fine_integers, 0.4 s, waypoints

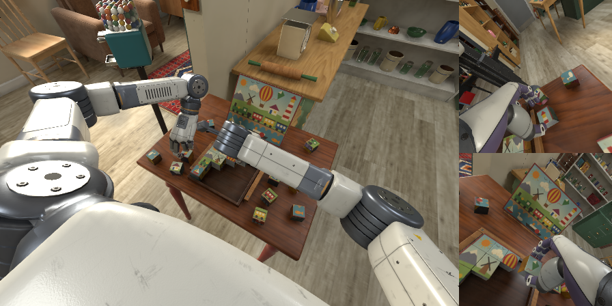R 462 200 91, 0 0 -100, 100 1 0, 33, tips 16 21 124, 24 69 125, 6 70 125, -10 43 56, -22 42 51. L 390 405 73, 0 0 -100, 99 15 0, 44, tips 15 -17 125, 24 -76 125, 6 -76 125, -10 -40 66, -21 -40 59. Camera 112 39 628, 50 31 -81, 53 -85 0
46189,20020,9140,22048,22367,-31,3323,1556,2123,12424,2376,6912,12543,641,6981,12490,-970,4314,5565,-2210,4198,5107,38956,40538,7285,20433,23853,13,4402,1522,-1721,12451,2414,-7620,12511,629,-7626,12539,-1006,-4033,6606,-2113,-3957,5904

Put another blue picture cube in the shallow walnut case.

46304,20313,6803,22237,22178,-32,1851,1620,3593,12128,2272,6061,12356,618,6350,12308,-978,4334,5545,-2150,4117,5076,38977,40550,5194,20537,23763,13,4434,1511,-1745,12450,2412,-7539,12508,633,-7667,12543,-1009,-4036,6571,-2085,-3960,5908
